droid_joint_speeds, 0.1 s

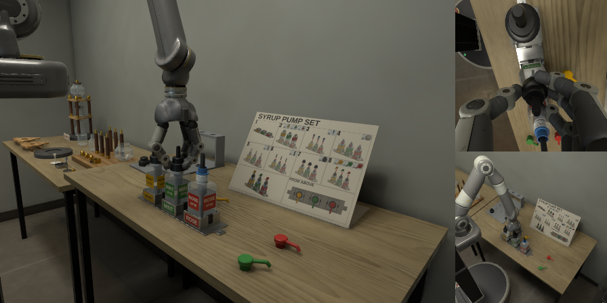R joints -6 38 -25 134 50 21 -75, 412 -111 152, 0 1 -100, 100 1 0, 39, tips 0 -26 175, 30 14 174, 0 36 179, -30 15 174. Torso joints 925. Base. Camera 89 -882 381, 52 82 -23, 85 -53 3

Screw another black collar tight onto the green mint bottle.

[-0.45, 0.14, -0.43, 0.02, 0.37, 0.24, 1.64, 0.84, 0.000, -0.018, 0.010, 0.000, 0.000, 0.000, 0.000, 0.015, -0.006, 0.000, 0.025, 0.007, -0.003, 0.000, 0.000, 0.00]
